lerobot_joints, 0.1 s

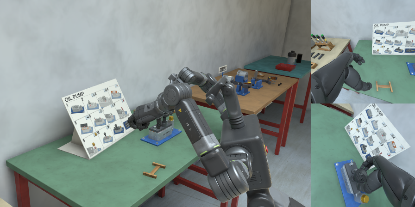R joints 148 47 -85 114 98 -85 53, 485 -128 140, 0 0 -100, 95 31 0, 47, tips 14 15 124, 23 78 125, 5 77 126, -10 43 56, -22 42 50. L joints 4 109 67 97 116 -88 51, 457 331 260, 8 -50 -86, -99 -17 1, 70, tips 15 -4 125, 24 -89 126, 6 -89 126, -10 -40 66, -22 -39 60. Torso joints 80. Base. Camera 190 1350 714, 21 -92 -33, -97 -24 5
{"right_j1.pos": 147.8, "right_j2.pos": 46.6, "right_j3.pos": -85.3, "right_j4.pos": 114.3, "right_j5.pos": 97.7, "right_j6.pos": -84.8, "right_j7.pos": 53.2, "right_grip.pos": 49, "right_thumb_x.pos": 14.1, "right_thumb_y.pos": 15.1, "right_thumb_z.pos": 124.3, "right_index_x.pos": 23.4, "right_index_y.pos": 77.7, "right_index_z.pos": 125.5, "right_middle_x.pos": 5.5, "right_middle_y.pos": 76.9, "right_middle_z.pos": 125.9, "right_ring_x.pos": -10.0, "right_ring_y.pos": 43.3, "right_ring_z.pos": 55.6, "right_little_x.pos": -21.8, "right_little_y.pos": 41.7, "right_little_z.pos": 50.5, "left_j1.pos": 4.2, "left_j2.pos": 109.0, "left_j3.pos": 67.3, "left_j4.pos": 96.6, "left_j5.pos": 115.7, "left_j6.pos": -88.0, "left_j7.pos": 51.5, "left_grip.pos": 73, "left_thumb_x.pos": 14.7, "left_thumb_y.pos": -4.3, "left_thumb_z.pos": 124.7, "left_index_x.pos": 23.9, "left_index_y.pos": -89.3, "left_index_z.pos": 125.5, "left_middle_x.pos": 6.3, "left_middle_y.pos": -89.4, "left_middle_z.pos": 125.6, "left_ring_x.pos": -10.2, "left_ring_y.pos": -40.4, "left_ring_z.pos": 66.3, "left_little_x.pos": -21.6, "left_little_y.pos": -38.6, "left_little_z.pos": 59.6, "t1.pos": 79.6, "forward.pos": 0.0, "left.pos": 0.0, "turn_left.pos": 0.0}

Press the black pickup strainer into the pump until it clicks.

{"right_j1.pos": 148.6, "right_j2.pos": 45.8, "right_j3.pos": -84.7, "right_j4.pos": 112.6, "right_j5.pos": 98.7, "right_j6.pos": -86.0, "right_j7.pos": 52.5, "right_grip.pos": 60, "right_thumb_x.pos": 14.1, "right_thumb_y.pos": 8.1, "right_thumb_z.pos": 124.3, "right_index_x.pos": 23.4, "right_index_y.pos": 85.7, "right_index_z.pos": 125.5, "right_middle_x.pos": 5.5, "right_middle_y.pos": 84.9, "right_middle_z.pos": 125.9, "right_ring_x.pos": -10.0, "right_ring_y.pos": 41.3, "right_ring_z.pos": 59.5, "right_little_x.pos": -21.8, "right_little_y.pos": 40.7, "right_little_z.pos": 53.5, "left_j1.pos": 4.2, "left_j2.pos": 109.0, "left_j3.pos": 67.3, "left_j4.pos": 96.6, "left_j5.pos": 115.7, "left_j6.pos": -88.0, "left_j7.pos": 51.5, "left_grip.pos": 73, "left_thumb_x.pos": 14.9, "left_thumb_y.pos": -3.6, "left_thumb_z.pos": 124.6, "left_index_x.pos": 23.9, "left_index_y.pos": -89.1, "left_index_z.pos": 125.5, "left_middle_x.pos": 6.2, "left_middle_y.pos": -89.3, "left_middle_z.pos": 125.6, "left_ring_x.pos": -10.3, "left_ring_y.pos": -40.6, "left_ring_z.pos": 66.0, "left_little_x.pos": -21.1, "left_little_y.pos": -39.1, "left_little_z.pos": 59.3, "t1.pos": 79.6, "forward.pos": 0.1, "left.pos": 0.3, "turn_left.pos": 0.0}
